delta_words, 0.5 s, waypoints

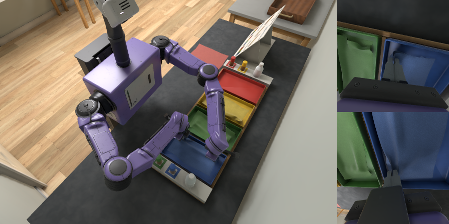R 50 952 490, 12 98 17, -56 21 -80, 4. L 203 952 384, 12 98 17, -56 21 -80, 5. Base. Camera 1800, -2 83 56, 100 3 0

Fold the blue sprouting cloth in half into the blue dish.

R left 6 up 29 near 5 tipnear 4 cw 4 tipleft 3 open 22 L left 2 up 29 near 8 tipnear 4 ccw 4 tipleft 2 open 20 B500500500
